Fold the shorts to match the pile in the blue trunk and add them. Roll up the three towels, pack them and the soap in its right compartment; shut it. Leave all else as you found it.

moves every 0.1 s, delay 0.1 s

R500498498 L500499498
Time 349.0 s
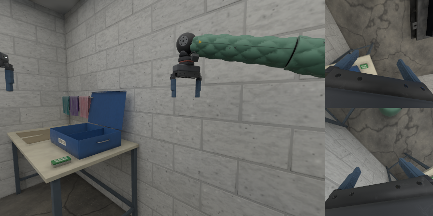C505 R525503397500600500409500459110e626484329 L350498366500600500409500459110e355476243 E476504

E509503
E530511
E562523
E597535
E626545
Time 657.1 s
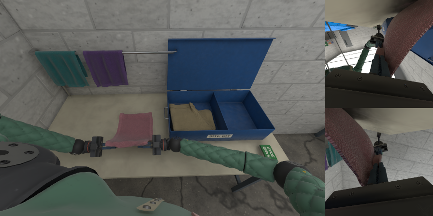C550 R465685336400500497503546411004e627645283 L434685335600500503497454589004e325573309 E520549

R501500497520501501500 L501499498520500501500
R501499498521501501500 L501499497521500501500
R501500497520500501500 L500499497521500501500
R500499497520500501500 L500499497520500501500
R500500497520500500500 L501500497520500500500
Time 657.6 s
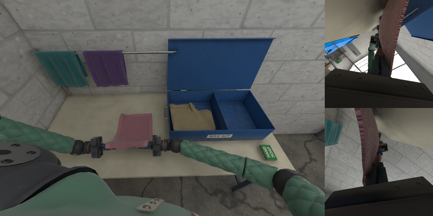C550 R465685335400500497502574433004e625650277 L434685334600500503498425566004e325574309 E520549

R501500497521500500500 L501500497521500500500
R501500497521500501500 L501500497521500501500
R501501496521500501500 L500501497520500501500
R501502496521500500500 L501502496520500501507
R501503496520500500500 L501504496520500502500
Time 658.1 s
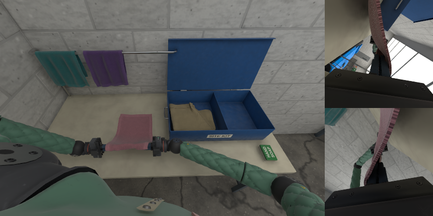C550 R465686334400500497501594465004e624655271 L434686333600500503499407536004e325575309 E520549

R500505496520500500500 L501505496521500502500
R500507496520500499500 L500506496520501502500
R500508495521500499500 L500508495520501503500
R501509495520500498500 L500509495520500503500
R501510494520499498500 L501510495520500503500
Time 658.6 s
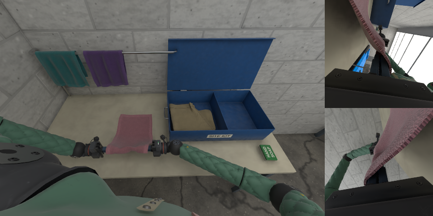C550 R465690333400502497502600500004e622659266 L434690332600503503503400500004e325576309 E520549

R501510495520499498500e495504498 L501510494520501504500
R500510495520499498500e495504498 L501510494520501504500
R501511494520499497500e495504497 L500510494520501504500
R501510493520499497500 L501511494519502504500
R501509493519498497500 L501510493519502504500
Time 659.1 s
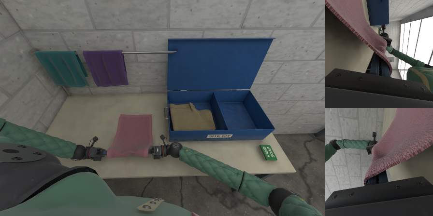C550 R465696331400508497507593535004e621662262 L434696330600508503509407465004e325579309 E520549

R500509493519498497500 L501509493519502505500
R501509494519498496500 L500509493519502505500
R501510492519497496500 L501509493519503506500e502504502
R501510492519497495500 L501510492519503506500e502502503
R500510491519497494500 L501509492518503507500
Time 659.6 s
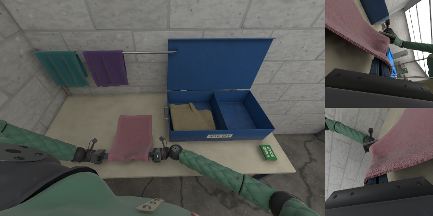C550 R465702327401515497510575565004e621663259 L435702327599516503514425435004e326581309 E520549

R501509492518497494500 L500509491517504508500
R501510491518496493500 L500510491518504508500
R501510491518495493500 L500510490518505508500
R501509491517495493500 L500510490516505508500
R501506493511497495500 L500505494510503505500
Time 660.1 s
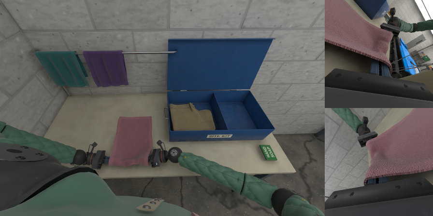C550 R465708324404528497512549586004e623661262 L434708322596528503517451414004e325581308 E520549

L500501497504501502500
hold
hold
hold
R501499500500500501510 L501499500500500500510
R501500501500500501512 L500500501500500500512
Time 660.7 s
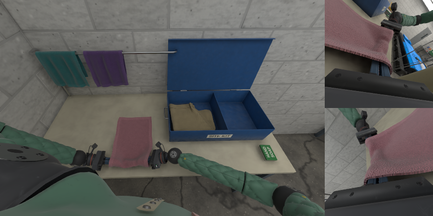C550 R466709323405531497512543589004e624659263 L434709322595531503517457411004e325580308 E520549

R501500502500500500500 L500500502
R502500503 L499500502
R508498502 L493498501
R515497500 L486496499
R520495499 L482495498
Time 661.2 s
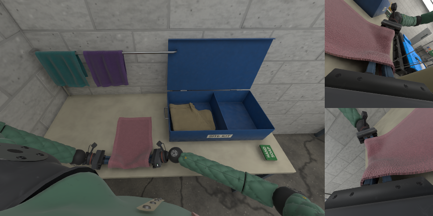C550 R468709324405531497511543589016e624659263 L432709323595531503517457411016e325580308 E520549

R520495499 L482495498
R519494499 L481495498
R519495499 L481495498
R519495500 L481495498
R519495500 L482495499
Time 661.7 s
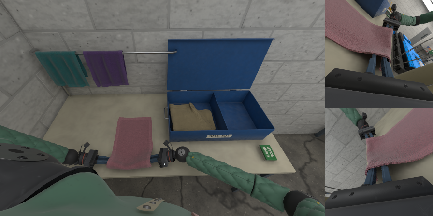C549 R477707324405531497511543589016e631657259 L422708323595531503517457411016e323575306 E520549

R520495500 L481495499
R518495499 L483495498
R512496499 L489496498
hold
hold
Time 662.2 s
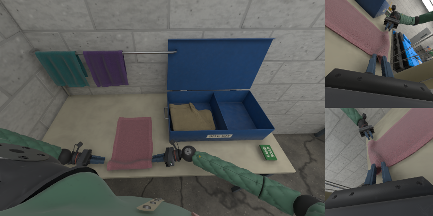C549 R485706325405531497512543589016e636654255 L414706323595531503517457411016e321571304 E520549

hold
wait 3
R502493496487504499500e506491513 L500492496487495501500
R502487494473509498500 L499487494474491501500
R503484494465512497500 L499484493466488501500
R502485493463513497500 L501485493463487501500
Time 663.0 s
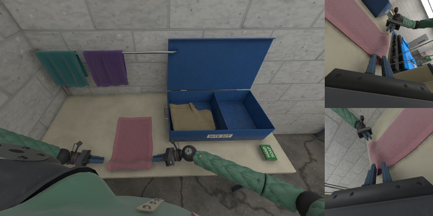C550 R486703324405532497517558580016e639650259 L414703322595532503522442422016e321568303 E520549

R501489494461513497500 L500489494460486500500
R500492494457515497500 L501492495457485500500
R499494495455516497500 L501495495456484500500
R499495495454517497500e502473533 L502495495454483500500
R499496495454517498500e500473533 L503496495454482500500
